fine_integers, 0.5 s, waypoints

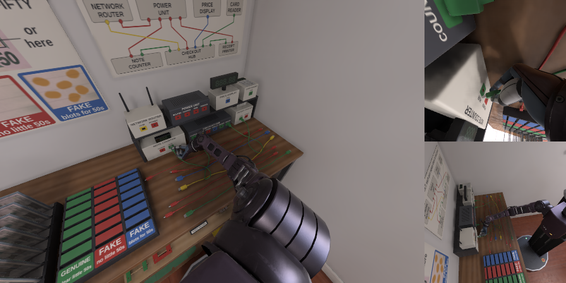R 590 -349 42, 89 46 5, -2 14 -99, 0, tips 4 31 104, 14 44 106, 6 38 52, -8 36 47, -18 35 43. Base. Head -52 45. Camera 101 -67 623, 43 -56 -71, -79 -61 0
59025,-34892,4171,-12834,9119,-7606,0,397,3138,10366,1425,4432,10560,554,3780,5220,-850,3575,4658,-1831,3534,4264,0,0,0,-9084,7844

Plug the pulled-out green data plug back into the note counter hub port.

57687,-34417,4079,-13796,8428,-8001,0,1315,4271,10063,1548,3353,10175,554,3799,5290,-901,3526,4708,-1779,3454,4327,0,-10,0,-9062,7845
